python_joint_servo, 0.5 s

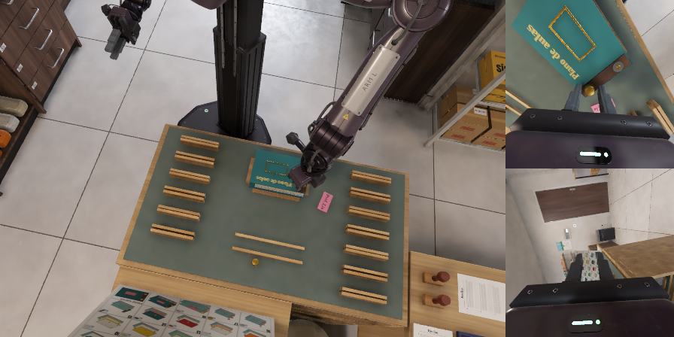R joints -62 34 -14 122 13 26 -76, 288 -160 158, 90 41 -14, -15 0 -99, 26. L joints 64 106 -112 107 -42 -5 -20, 199 524 71, 0 0 -100, -96 28 0, 30. Torso joints 905. Base. Camera 604 609 988, -34 -22 -91, -65 76 6
right.servo_j([-1.079, 0.600, -0.242, 2.122, 0.231, 0.456, -1.331])
right.gripper.move(0.026)
left.servo_j([1.113, 1.856, -1.963, 1.862, -0.732, -0.089, -0.348])
left.gripper.move(0.030)
torso.move(0.905)
base.move(0.000, 0.000, 0.000)

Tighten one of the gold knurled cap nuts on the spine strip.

left.servo_j([1.240, 1.877, -2.053, 1.861, -0.768, -0.110, 0.713])
